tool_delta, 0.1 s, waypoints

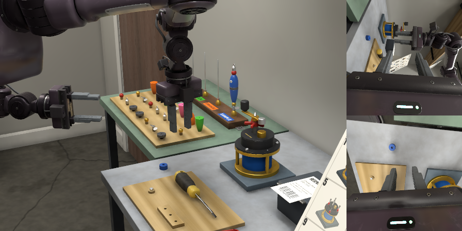R -2 566 1381, 0 100 -1, 84 0 54, 33. L -226 533 1442, 98 0 -19, 0 -100 0, 50. Base. Camera 693, -1 36 93, 100 4 0

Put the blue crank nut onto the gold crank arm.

R522477532500501499500 L499500500500500500500 B500499500
